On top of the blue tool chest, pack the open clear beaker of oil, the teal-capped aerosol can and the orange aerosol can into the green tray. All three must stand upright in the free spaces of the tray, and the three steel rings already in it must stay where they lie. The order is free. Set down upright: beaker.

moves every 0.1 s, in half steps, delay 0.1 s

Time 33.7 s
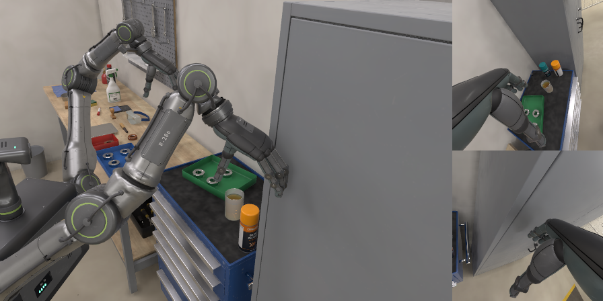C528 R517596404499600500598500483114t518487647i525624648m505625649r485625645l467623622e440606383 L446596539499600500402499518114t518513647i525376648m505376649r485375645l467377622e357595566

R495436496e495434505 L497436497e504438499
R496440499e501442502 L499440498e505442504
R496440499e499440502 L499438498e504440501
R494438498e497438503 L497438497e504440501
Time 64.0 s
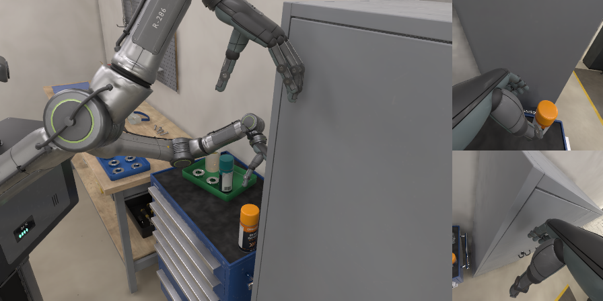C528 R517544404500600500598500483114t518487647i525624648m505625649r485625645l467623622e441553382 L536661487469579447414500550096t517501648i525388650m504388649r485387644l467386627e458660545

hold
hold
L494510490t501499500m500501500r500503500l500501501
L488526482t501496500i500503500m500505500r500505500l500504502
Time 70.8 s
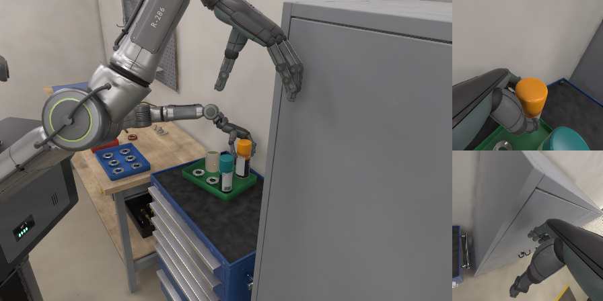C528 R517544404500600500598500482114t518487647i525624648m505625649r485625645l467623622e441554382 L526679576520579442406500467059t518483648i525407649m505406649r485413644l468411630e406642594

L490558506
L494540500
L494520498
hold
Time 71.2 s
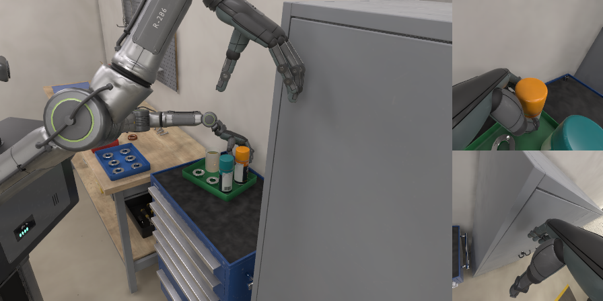C528 R518544404500600500598500483114t518487647i525624648m505625649r485625645l467623622e441554382 L525688577521579443406500466059t518483648i525407649m505406649r485413644l468411630e403647593

hold
hold
hold
hold
Lt501483498i499510499m500507499
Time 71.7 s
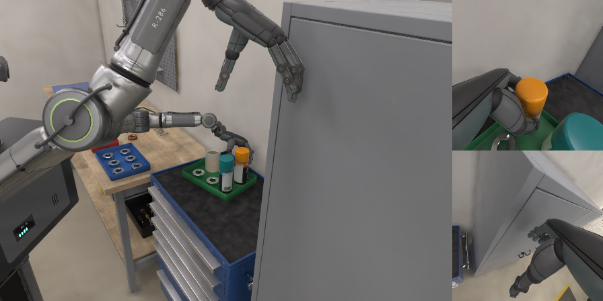C528 R517544404500600500598500483114t518487647i525624648m505625649r485625645l467623622e441554382 L525689577521579443406500466059t519483648i525407649m505407649r485413644l468411630e403648593

Lt500494500i500503500m500502500
L496494499t500501500i500499500m500499500
Lr500499500l500499500
Li500499500m500499500r500498500l500498500
L498492499t500500499i500499500m500499500
Lt500502500i500497500m500497500r500496500l500496500
L496492499t500506500i500494500m500494500r500491500l500491500
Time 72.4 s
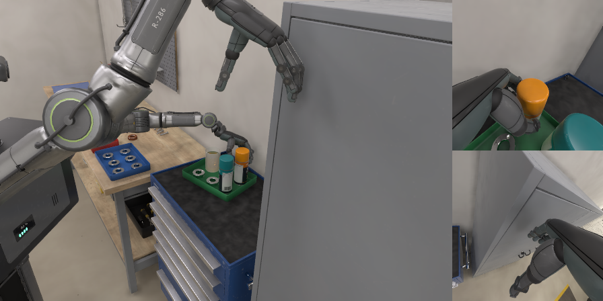C528 R517544404500600500598500483114t518487647i525624648m505625649r485625645l467623622e441554382 L525688577521579443406500466064t519486648i525404649m505405650r485411644l468409630e403648593

L497492497t499509500i500491500m500491500r500485500l500485500
L496490499t499510500i500490500m500490500r500484500
L495480505t500508500i500491500m500490500r500487500l501492499
L490462512l500494498
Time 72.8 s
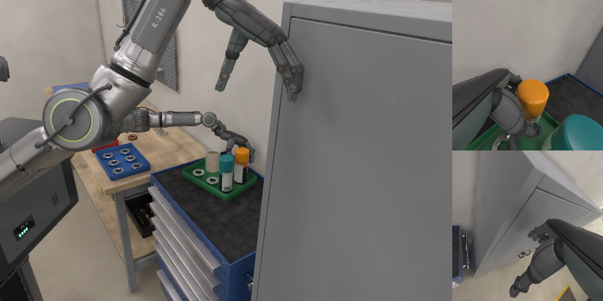C528 R517544404500600500598500483114t518487647i525624648m505625649r485625645l467623622e441554382 L525688578521579443406500466085t518496648i525394650m505394650r485394645l467393630e403647593

L487436523t500502500
L482414535
L478396548
L473390559l500499500
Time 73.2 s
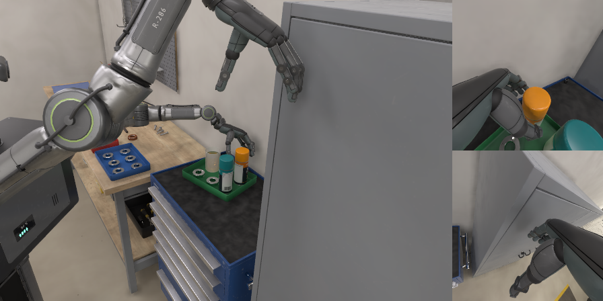C528 R517544404500600500598500483114t518487647i525624648m505625649r485625645l467623622e441554382 L524679581521579443406500466092t518499648i525390650m505389650r485389645l467388628e402640595

L467394574
L463408587
L458430598
L458450598
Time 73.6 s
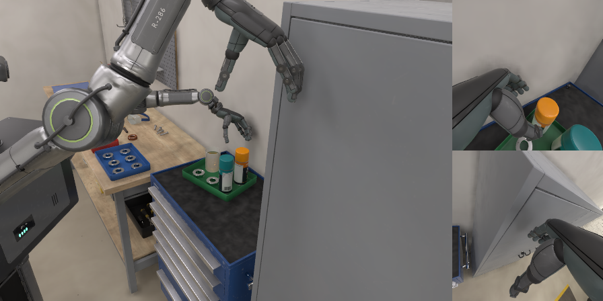C528 R517544404500600500598500483114t518487647i525624648m505625649r485625645l467623622e441554382 L520664593521580443406500466092t518499648i525390650m505389650r485389645l468389628e400626598

L462470585
L469484566
L481490540m500499499
L489494524
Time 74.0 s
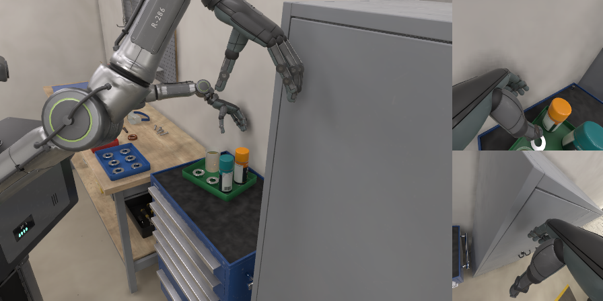C528 R517544404500600500598500483114t518487647i525624648m505625649r485625645l467623622e441554382 L515659605520579443406500466090t518499648i525390650m506393650r485390645l468389628e399620598

Lm499495499
Lm498493499
R496500501 Lm498492499r499498500
Lm497491498
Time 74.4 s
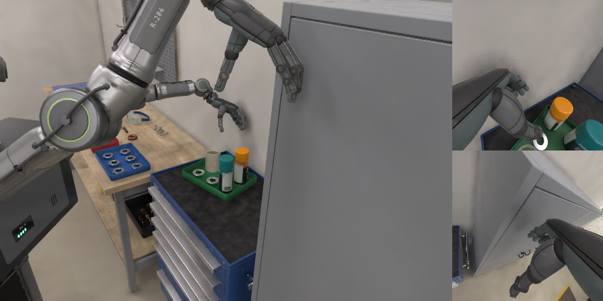C528 R517544404500600500598500483114t518487647i525624648m505625649r485625645l467623622e441553382 L514659607520580443406500467090t518499648i525390650m506394650r486390645l468389628e399620598

Lm497490498
Lm497489498r499498500
L499496504
R498500501 L502486492498502501500m496488498
L503474474496508501500m496487498
L506452448491518502500
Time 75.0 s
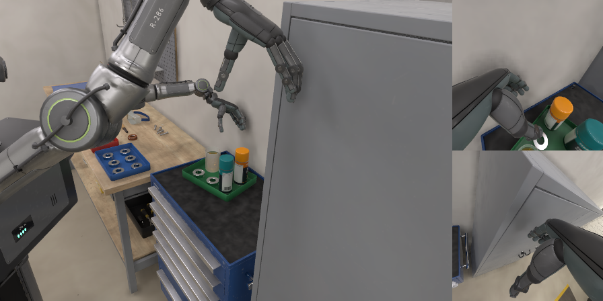C528 R517544404500600500598500483114t518487647i525624648m505625649r485625645l467623622e441553382 L514659607520580443405500467091t518499648i525390650m505393649r485388645l468389628e399620598

L505432421489526503500m499489498r501501500
L501416399488536505500
R496500491 L492408386490540506500m502501500
L482402385490544506500m503507501
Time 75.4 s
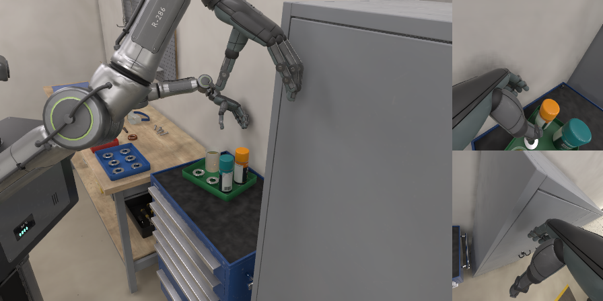C528 R517544405500600500598500483114t518487647i525624648m505625649r485625645l467623622e441554382 L515652598512577437403497478097t518499648i525390650m502381647r485388645l468389628e402619597

R490498497 L471398388493544504500m503508502
L464400399493544504500m501506501
L461406408495542505500
L463420425497536503500
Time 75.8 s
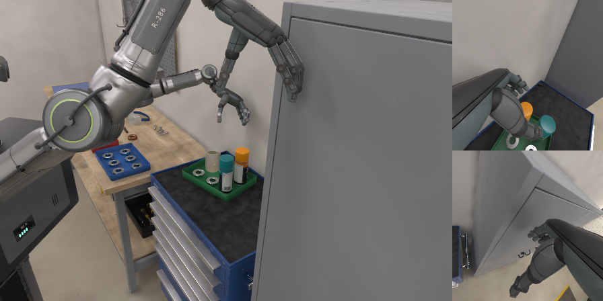C528 R517544404500600500598500482114t518487647i525624648m505625649r485625645l467623622e441554382 L511637581496574433400494500093t518499648i525390650m505388649r485389645l468389628e408616596

R497500495 L468438441499528504500
L477460463499518502500
hold
hold
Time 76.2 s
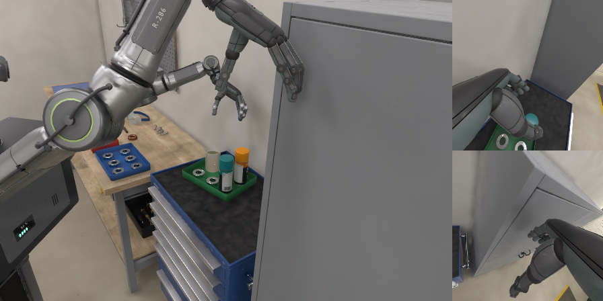C528 R517544404500600500598500483114t518487647i525624648m505625649r485625645l467623622e441554382 L506626571483574435402493517092t518499648i525390650m505389649r485389645l468389628e412614594

L493494496
hold
hold
hold
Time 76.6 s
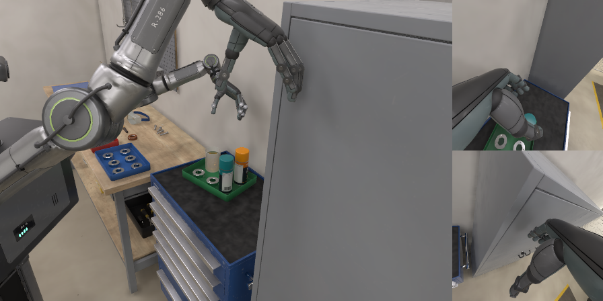C528 R517544404500600500598500483114t518487647i525624648m505625649r485625645l467623622e441553382 L506625570482573435402492519092t518499648i525390650m505389649r485389645l468389628e412614594

hold
L493498496
hold
hold
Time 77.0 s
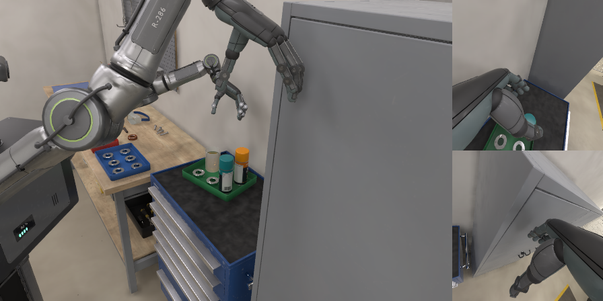C528 R517544404500600500598500483114t518487647i525624648m505625649r485625645l467623622e441553382 L505625570482573435402492519092t518499648i525390650m505389649r485389645l468389628e412614594

hold
hold
hold
hold
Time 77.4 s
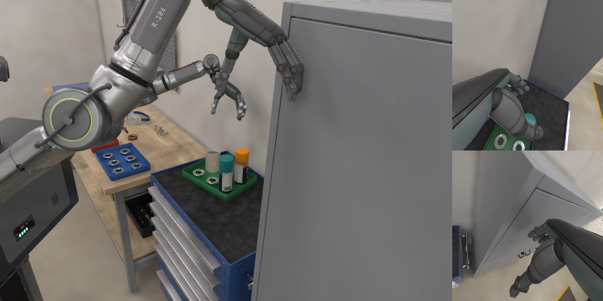C528 R517544404500600500598500483114t518487647i525624648m505625649r485625645l467623622e441553382 L505625570482573434402492519092t518499648i525390650m505389649r485389645l468389628e412614594

hold
hold
hold
hold
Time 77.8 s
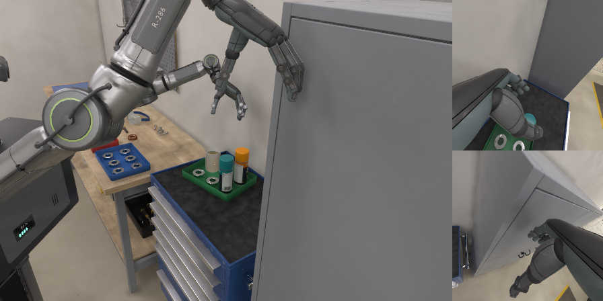C528 R517544404500600500598500483114t518487647i525624648m505625649r485625645l467623622e441553382 L505625570482573435402492519092t518499648i525390650m505389649r485389645l468389628e412614594

done
